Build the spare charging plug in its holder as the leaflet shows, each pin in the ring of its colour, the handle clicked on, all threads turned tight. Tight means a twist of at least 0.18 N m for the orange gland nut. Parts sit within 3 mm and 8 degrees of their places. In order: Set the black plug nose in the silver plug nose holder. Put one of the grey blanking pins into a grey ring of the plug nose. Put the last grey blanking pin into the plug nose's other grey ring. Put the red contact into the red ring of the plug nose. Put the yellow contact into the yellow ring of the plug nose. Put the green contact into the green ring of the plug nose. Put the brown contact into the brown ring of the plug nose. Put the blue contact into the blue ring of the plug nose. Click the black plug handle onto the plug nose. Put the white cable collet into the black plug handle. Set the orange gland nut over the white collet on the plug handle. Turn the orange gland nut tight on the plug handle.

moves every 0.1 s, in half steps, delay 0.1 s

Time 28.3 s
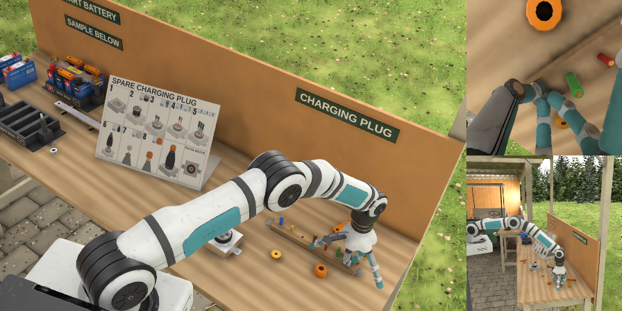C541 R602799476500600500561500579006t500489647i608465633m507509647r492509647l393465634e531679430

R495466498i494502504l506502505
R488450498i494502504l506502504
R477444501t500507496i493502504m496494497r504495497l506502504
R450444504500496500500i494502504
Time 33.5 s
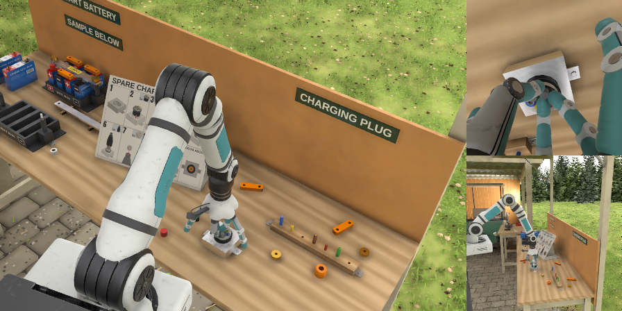C541 R505791494500600500530500595009t500487647i589471645m508510647r492509647l411471645e485640447

Rt500496499m503504500r497504500
Rt500495500i510497494m504506500r496506500l490497495
Rt500497500i516495491m504506500r497506500l487496492
Ri514495491m503504500l487496492
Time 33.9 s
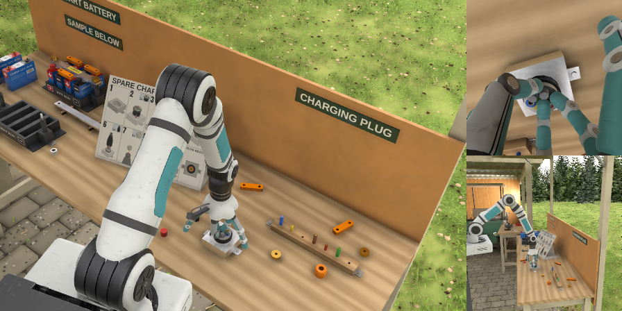C541 R505791494499600500530500595017t500483647i594469642m510513647r490513647l406470643e485640447

R501494497i511496493r499503500l488496492
R501480497i509497493m499499500r500501500l491497494
R506468498i507498494r501499500l492497494
R516470498r501498500l495498496
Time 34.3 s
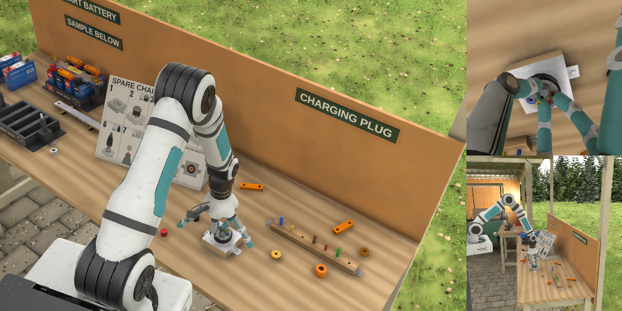C541 R505789494499600500530500595021t500483647i610464632m511515647r489516647l391465633e484639446

R535480496500502500500i503499497m499499500r501498500l497499497
R566488492500508500500
R591490490500514500500
R604492489500518500500i503499497
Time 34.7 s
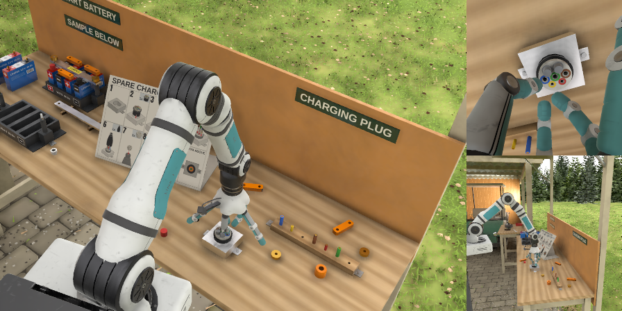C541 R515785493500600500534500594019t500483647i611464631m510514647r490514647l388464630e487638443

R608494490500520500500
R608496490499520498500
R608498490501520497500
R608502490501520497500
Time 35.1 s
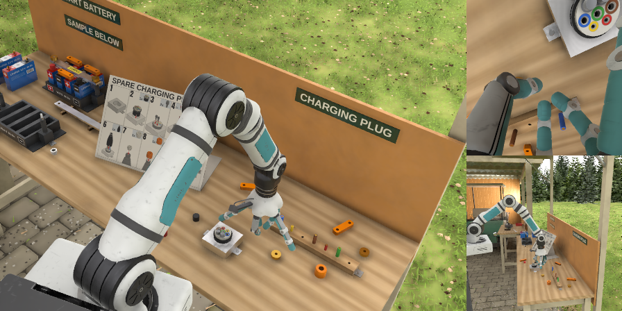C541 R541784491500600500549500587018t500483647i611464631m510514647r490514647l387463629e501643439

R608502488500520500500
R606500489500520500500
R606500491499522498500
R606504490499522498500
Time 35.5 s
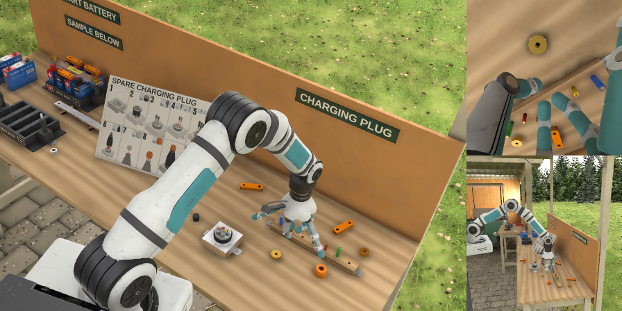C541 R565785489499600500562501578018t500483647i611464631m510514647r490514647l387463629e512652437

R602510490501518497500
R589518491502514499500
R566526492500510500500
R537536495499506498500
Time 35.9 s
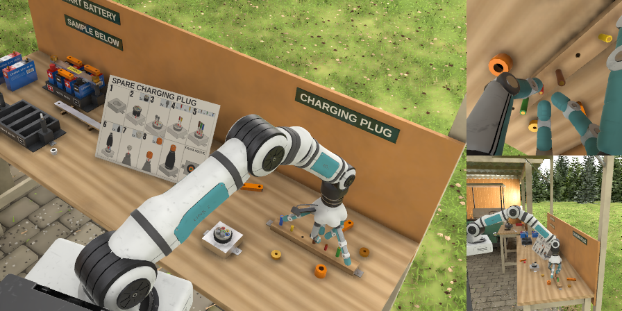C541 R585789488499600500571501571018t500483647i611464631m510514647r490514647l387463629e521665436

R514540498
R502536499
R497526499
hold
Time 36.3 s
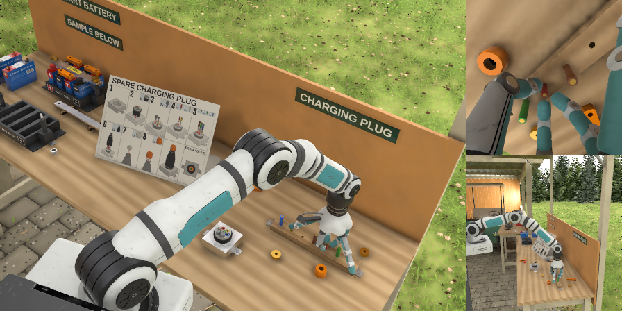C541 R587796488500600500571500570018t500483647i611464631m510514647r490514647l387463629e523671437

hold
hold
R499498498
hold
R497498499
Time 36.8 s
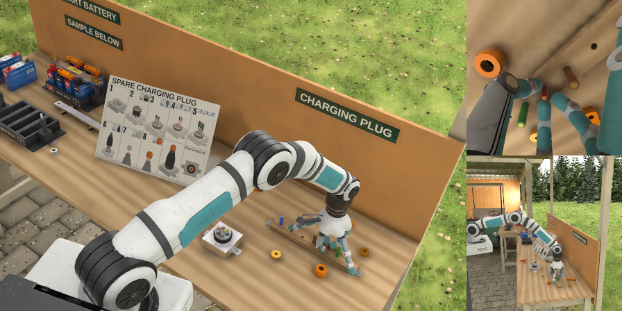C541 R587797488500600500571500570018t500483647i611464631m510514647r490514647l387463629e523672437

Rt500501500i502500498m499499500r501499500
Rt500504500m497496500r503496500
Rt500505500m497496500
Rt500505500i502499498m497495500r503496500
Rt500505500m497495500r503495500
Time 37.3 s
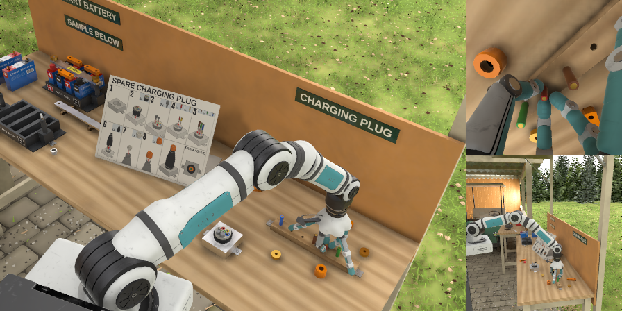C541 R586797488500600500571500570010t500487647i610465632m508511647r492511647l387463629e523672437

Rt500505500m496495500r503495500
Rt500502500m495494502r504495501
Rt500503497m497497497r503497497
Rt500507495i499500500m495494493r504495495l504501503
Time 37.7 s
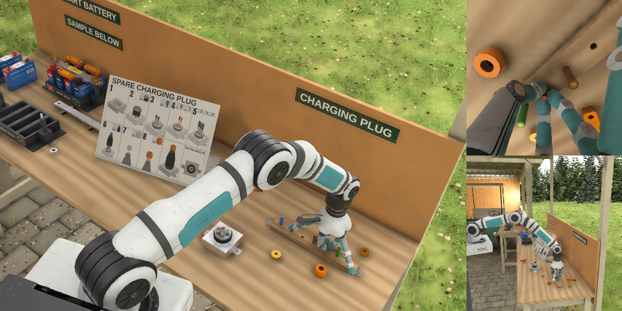C541 R587797488500600500571500570005t500489648i611464631m506508651r494508649l387463629e523672437

Rt500511493i496501504m494492490r505494493l506502505
Rt500510495i494502505m495493493l506502505
R497486499i494502505l506502505
R497470499t500508496i495502504l506502505
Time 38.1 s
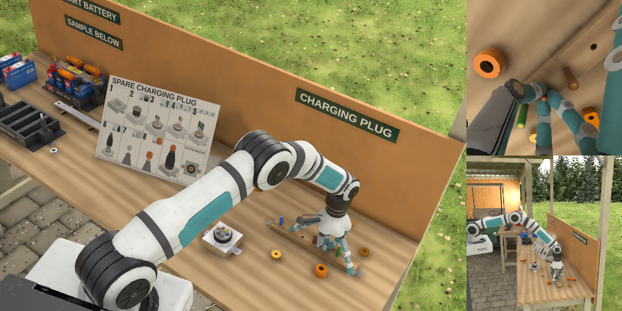C541 R586797488500600500571500570003t500490646i606465635m506508647r494508647l392465633e523672437

R497460499i495502504l506502504
R493458499i497501502l506502504
R472460501500506500500l506502504
R445464503500512500500r504493496l507502504
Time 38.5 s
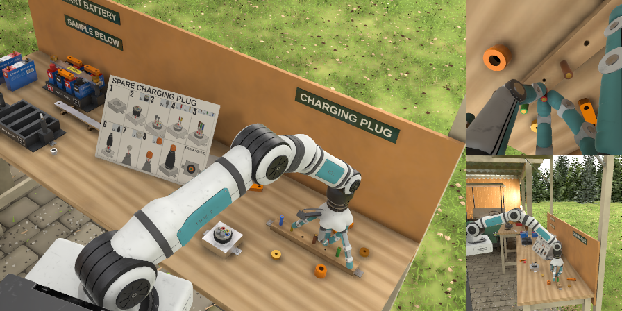C541 R585789488500600500572500570003t500490646i600468640m506508647r494508647l400468639e521664436

R421470507500518500500l507502504
R406476509500526500500l507502504
R399484512500532500500
R397488512501532502500
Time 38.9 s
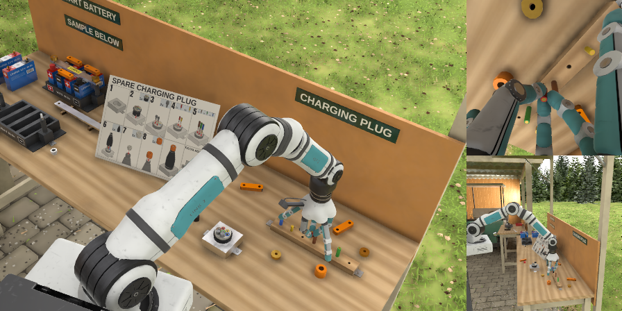C541 R568784490501600500582499557004t500490646i597469642m506508647r494508647l408470644e511651437

R398490516501532502500
R400490520500532500500
R399490522500532500500
R399492522501532502500
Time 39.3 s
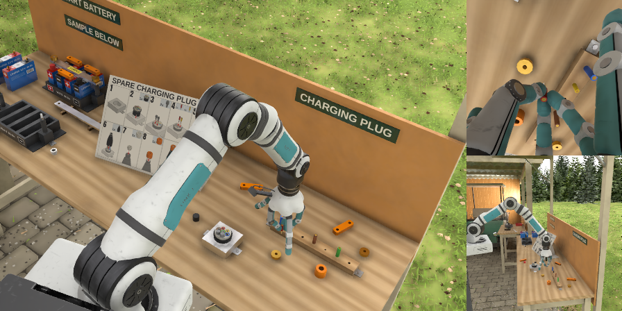C541 R546782494501600500593499536004t500490646i597469642m506508647r494508647l410471645e501643440

R399494518501532502500
R399494512499532503500
R402494508500530500500
R407496506500526500500
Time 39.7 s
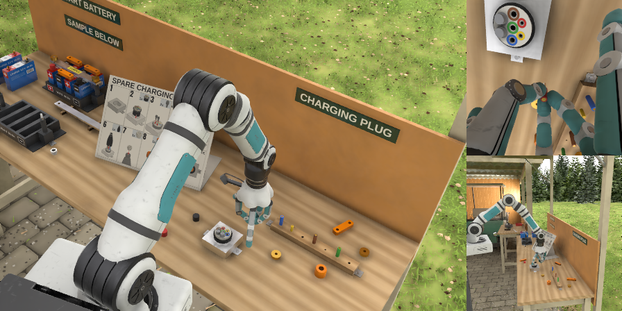C541 R524781498500600500599500513004t500490646i597469642m506508647r494508647l410471645e490638442

R422498504501518502500
R442500502501510502500
R470508500
R491516499
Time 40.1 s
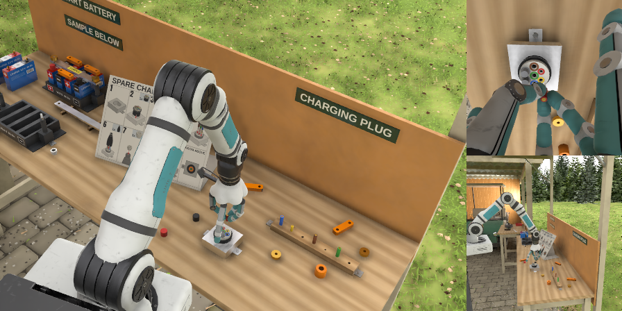C541 R509781499501600500600499501004t500490646i597469642m506508647r494508647l410471645e484636444

R499514498
R501506497i503499498m496492495l501500500
hold
hold
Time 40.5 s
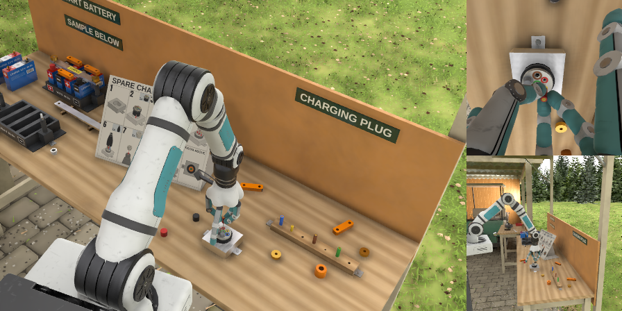C541 R508784499500600500600500501004t500490646i598468642m506508647r494508647l411471645e484638445

R499502498
R497506499
R499510498
R502512499
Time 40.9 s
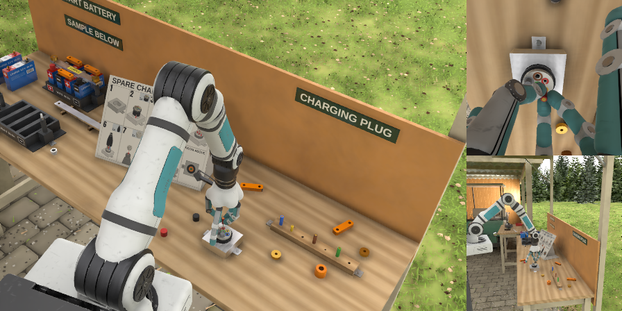C541 R508785499500600500600500501004t500490646i599468641m506508647r494508647l411471645e484639445

R502518499
R501522497
R501518497
R503508497
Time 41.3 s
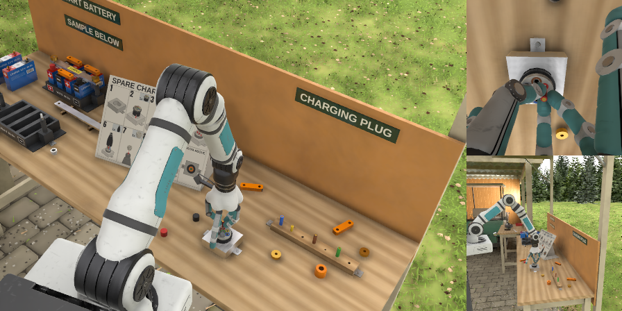C541 R508788499500600500600500501004t500490646i599468641m506508647r494508647l411471645e485641447

R501502497
R501500497
hold
hold
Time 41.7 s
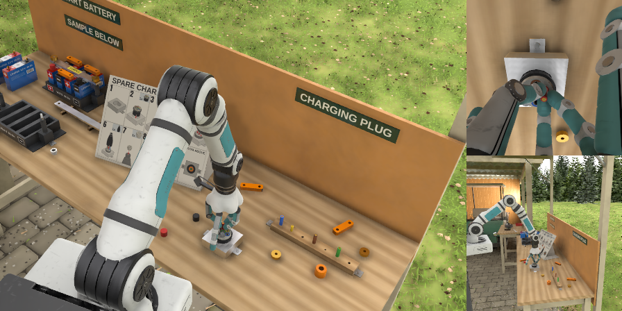C541 R508790499500600500600500501004t500490646i599468641m506508647r494508647l411471645e486642448

Rt500506497m496495497r503494497
Rt500502499i501500500m499498499r501498499
Rt500499500m501500500r500501500
hold
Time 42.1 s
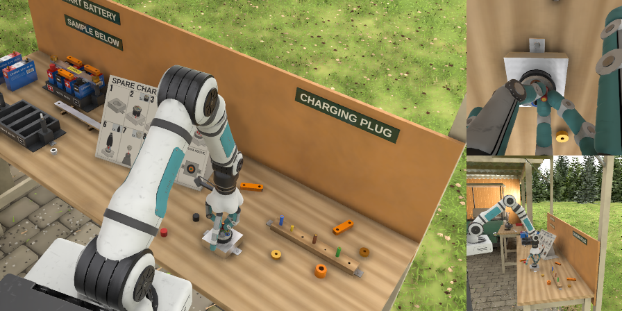C541 R508790499500600500600500501005t500490647i599468641m507508647r493509647l411471645e486642448

Rm500501499r499501499
Rt500499499i499500501m500501499
Rt500497500i500500501m502503500r498502500
Rt500496500m502503500r498503500
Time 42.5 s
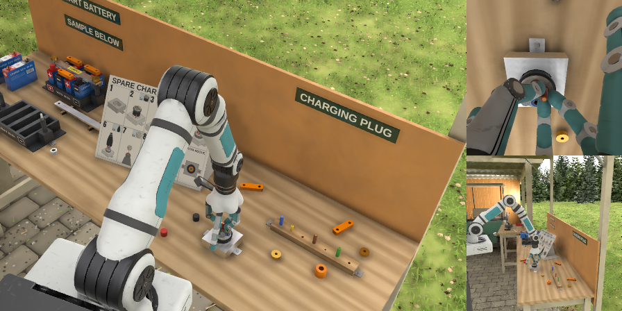C541 R508790499500600500600500501007t500489646i599468640m507509647r493510647l411471645e486642448

Ri504498497r499502500l492498496
Rt500499500i506498496l485495491
R501496497i511496491l484495490
R501484497i508497493l486496490
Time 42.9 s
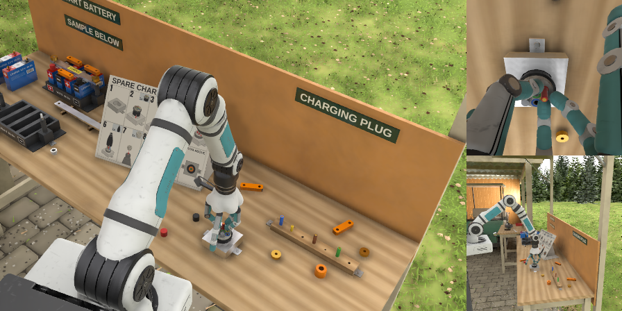C541 R508790499500600500600500501014t500485646i602467638m509512647r491512647l401468640e486642448

R501470497t500498500i505498496m501502500r499502500l490497493
R508466499i504499497l493498494
R523470499
R553474502500496500500i504499497
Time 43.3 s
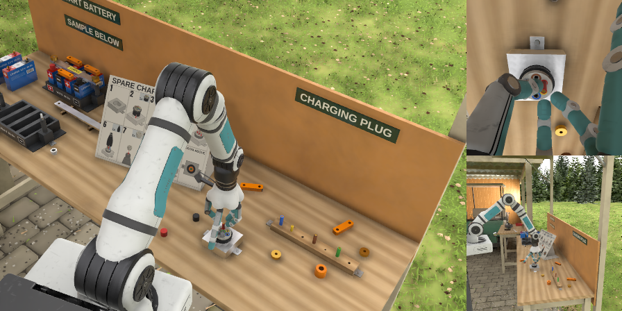C541 R510784499500600500600500501017t500483647i608465634m510513647r490513646l389464631e485638445

R577476503500494500500i504499496
R595488504500494500500i504499496
R603500503500492500500
R606514504500492500500
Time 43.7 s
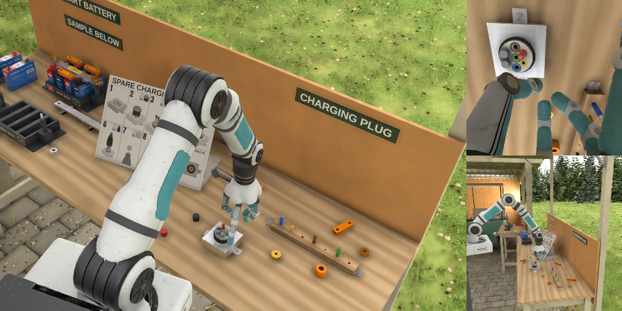C541 R524781500500600500600500504018t500483646i611464631m510514647r490514647l388464629e491640443

R603524507500492500500
R600532511499492498500
R596532512501492497500
R586526514502492499500
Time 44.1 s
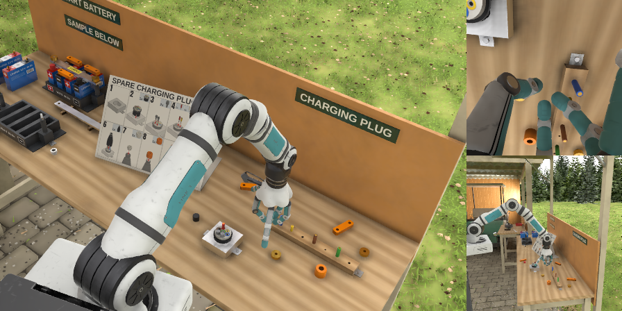C541 R549787503500600499599500512018t500483646i613464629m510514647r490514647l388464629e506655445

R570522512
R545522509
R521526504501498497500
R507528501
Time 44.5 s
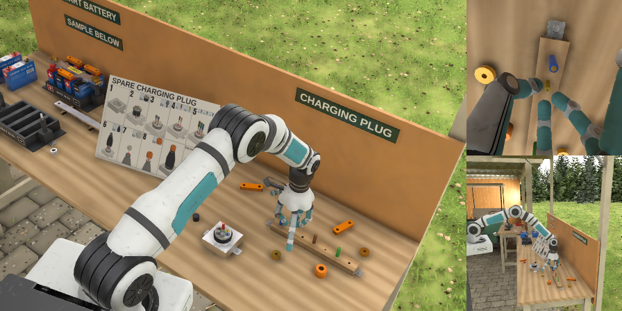C541 R562792505499600500599501514018t500483646i613464629m510514647r490514647l388464629e511665446

R500526500
R497514499
hold
hold
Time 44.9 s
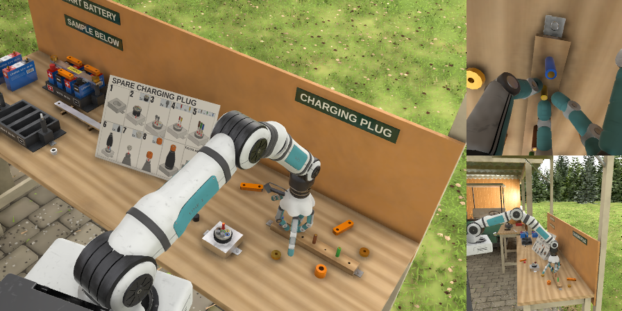C541 R563797505500600500599500515018t500483646i613464629m510514647r490514647l388464629e512667447

R499498498
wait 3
R497498497
hold
hold
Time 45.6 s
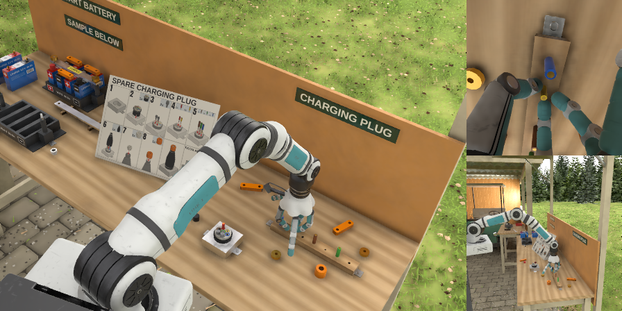C541 R562797505500600500599500515018t500483646i613464629m510514647r490514647l388464629e512667447

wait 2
R498498501t500502500m499498500r501499500
Rt500505500m497496500r503496500
R499498498
Rt500505500m496495500r503496500
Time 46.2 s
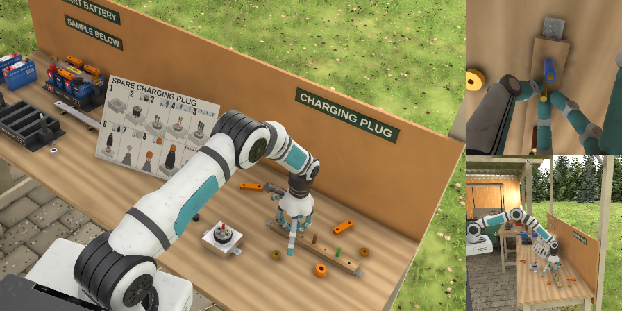C541 R562797506500600500599500515011t500487647i613464629m508511647r492511647l388464629e512667447

Rt500505500m496495500r503495500
Rt500505500m496495500r503495500
Rt500501499m497497499r501498499
Rt500504497i499500501m497496497r503497497l501500501
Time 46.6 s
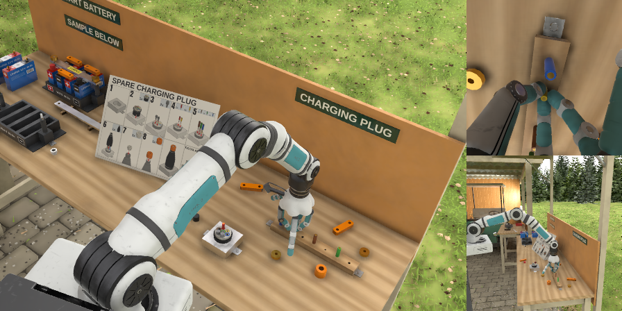C541 R562797506500600500599500515005t500489648i613464629m506508649r493509648l388464629e512667447

Rt500508495i495501504m495494495r505495495l504501504
Rt500510494i494502505m495493494r506494495l506502505
R499496498i494502505l506502505
R499482498i494502505r505494496l506502505
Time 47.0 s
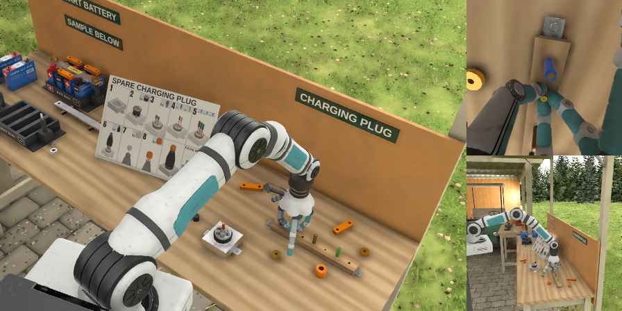C541 R562797506500600500599500515003t500491646i607465634m506508647r494508647l393465634e512667447

R497470499i494502505l506502505
R495464498i494502504l506502504
R485468495i494502504l506502504
R463470494500496500500i494502504l506502504
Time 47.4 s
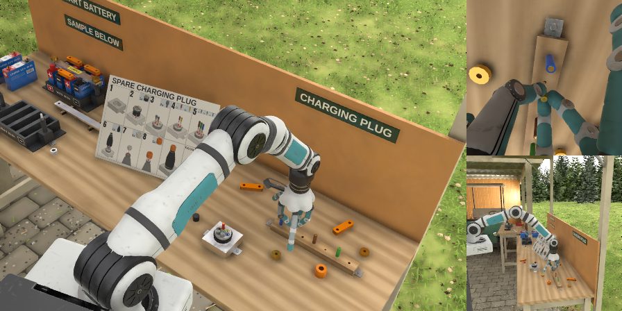C541 R562791505500600500599500515003t500491646i601467639m506508647r494508647l400467639e511664446

R437474489498488501500i493502504l507502504
R416474485498480501500i493502504
R404474482500476500500
R398474479500474500500i495502502r504493495l504501502
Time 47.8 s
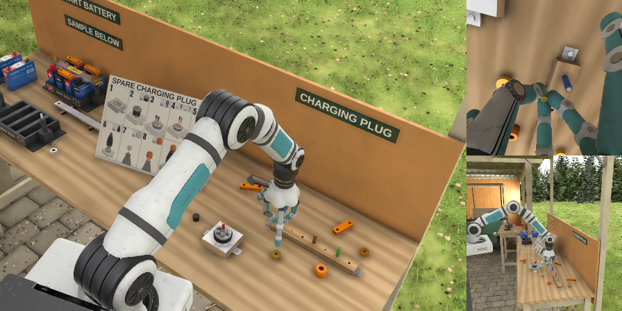C541 R544785503500600500596500528003t500491646i593470644m506508647r494508647l407469643e502650445

R400476479501472502500
R401476480499472503500
R403476480498474501500l502501501
R414480481500478500500
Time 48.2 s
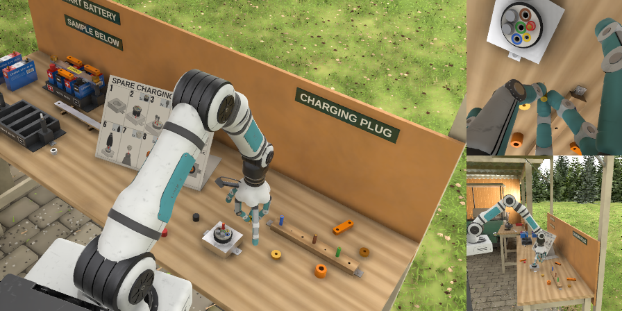C541 R523780499500600500588500547003t500491646i589471645m506508647r494508646l410470645e490639442

R428484484501484502500
R455498491501490502500
R476512495
R491522495
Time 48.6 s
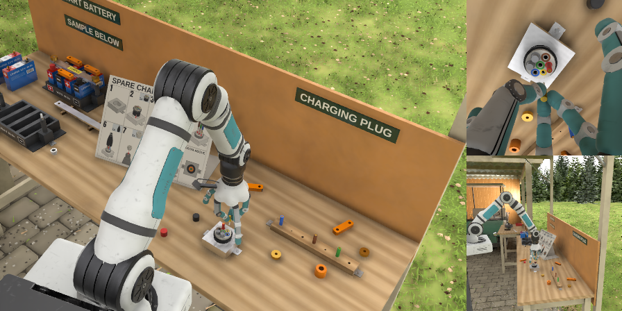C541 R512779497500600500584499554003t500491646i589471645m506508647r494508646l410471645e485635441

R498524496
R501514497
R501504497
hold
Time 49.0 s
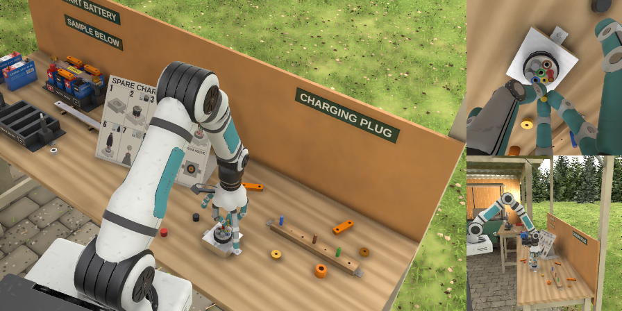C541 R511784497500600500584500554003t500491646i589471645m506508647r494508646l410471645e486637443

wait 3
R500502500
R500506500
R500510500
R502514499
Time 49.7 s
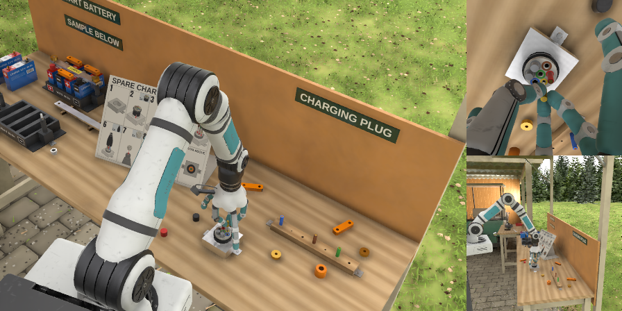C541 R511785497500600500584500554003t500491646i589471645m506508647r494508646l410471645e486638444

R501518497
R501520497
R501516497
R501508497
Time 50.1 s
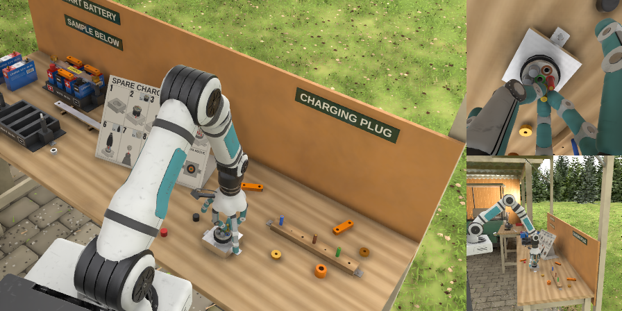C541 R512789497500600500584500554003t500491646i589471645m506508647r494508646l410471645e487641446

hold
hold
R501500497
hold
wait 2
